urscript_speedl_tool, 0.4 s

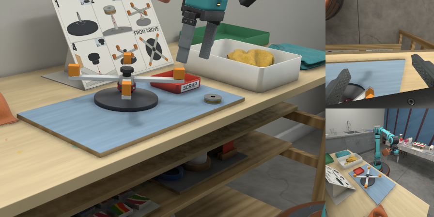R 76 250 1004, -17 98 -7, -44 -14 -89, 110. Camera 466, 2 34 94, 100 -5 0

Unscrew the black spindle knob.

speedl(in_tool([-0.182, -0.083, 0.041, -0.12, -0.15, 1.67]), a=5)
rq_move(93)
